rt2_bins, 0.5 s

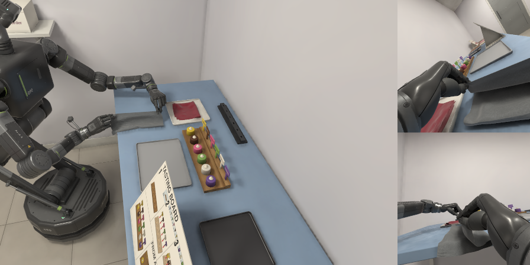R 380 99 879, 55 82 -16, 57 -24 78, 0, tips 16 45 124, 25 48 125, 6 48 126, -10 43 56, -22 42 51. L 621 200 879, 35 -49 -80, -47 64 -60, 0, tips 17 -49 123, 27 -53 126, 5 -39 121, -10 -43 56, -22 -42 51. Base. Camera 923 -958 1770, -4 75 -66, 99 12 7

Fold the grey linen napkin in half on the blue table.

0 137 109 149 139 135 119 253 128 128 128 128 128 128 128 128 128 128 128 128 128 128 128 136 108 150 134 132 128 254 128 128 128 128 128 128 128 128 128 128 128 128 128 128 128 128 128 128
